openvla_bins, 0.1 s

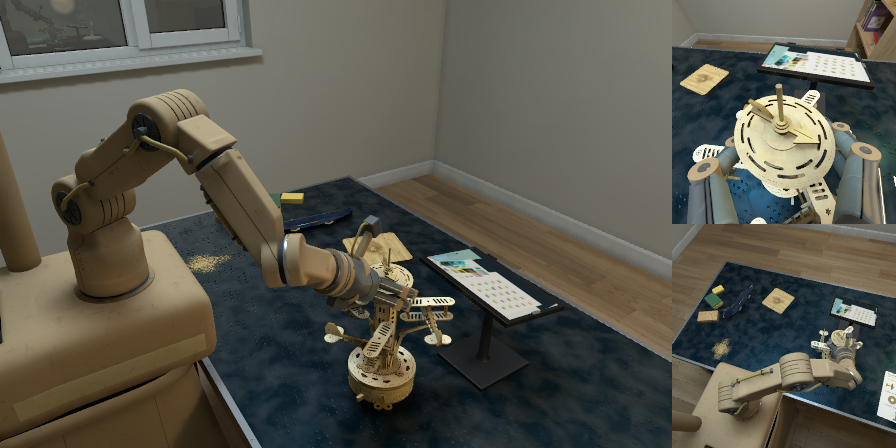R 78 96 783, 61 23 76, 69 32 -65, 61, tips 0 -38 122, 10 39 123, -10 36 123. Camera 1399, -1 -89 -46

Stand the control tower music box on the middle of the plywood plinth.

128 128 128 128 128 128 112 128 128 128 128 128 128 128 128 128
